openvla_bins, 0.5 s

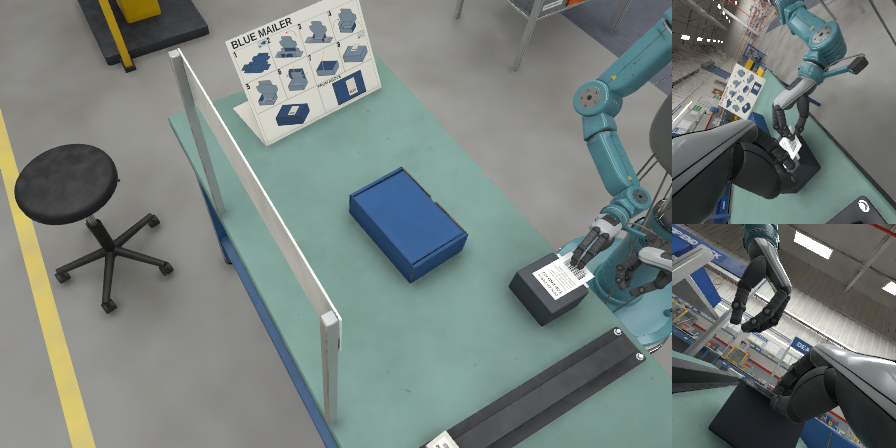R 556 90 1213, -58 81 11, -50 -24 -84, 0, tips 16 40 123, 20 52 124, 5 55 125. L 614 131 1108, -26 68 69, 56 69 -46, 6, tips 15 -37 125, 21 -58 126, 4 -57 125. Base. Camera 1135, 0 -56 -83

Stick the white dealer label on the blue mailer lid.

149 116 129 128 128 128 0 128 128 128 128 128 128 128 128 128 128 128 128 128 128 128 15 128 128 128 128 128 128 128 128 128 128 128 128
